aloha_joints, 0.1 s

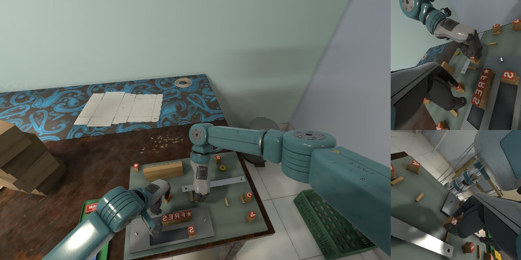R joints 65 13 -89 58 102 -86 -131, 403 -77 810, 3 13 -99, -98 19 0, 8, tips 15 30 124, 15 63 125, 6 44 68. L joints 18 22 -48 112 12 -68 23, 386 46 829, -1 -2 -100, -85 53 0, 20, tips 15 -23 124, 15 -71 125, 7 -44 73. Torso joints 362. Base. Camera 130 -14 1419, 69 -12 -72, -18 -98 0
[0.312, 0.387, -0.846, 1.963, 0.212, -1.192, 0.402, 0.21, 0.015, -0.023, 0.124, 0.015, -0.071, 0.125, 0.007, -0.044, 0.073, 1.135, 0.231, -1.553, 1.007, 1.788, -1.503, -2.288, 0.08, 0.015, 0.030, 0.124, 0.015, 0.063, 0.125, 0.006, 0.044, 0.068, 0.362, 0.000, 0.000, 0.000]

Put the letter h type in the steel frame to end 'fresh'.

[0.480, 0.462, -0.926, 1.853, 0.515, -1.060, 0.060, 0.21, 0.015, -0.023, 0.124, 0.015, -0.071, 0.125, 0.007, -0.044, 0.074, 1.152, 0.248, -1.540, 1.143, 1.806, -1.542, -2.198, 0.00, 0.016, 0.039, 0.121, 0.016, 0.054, 0.123, 0.006, 0.044, 0.065, 0.362, 0.000, 0.000, 0.000]
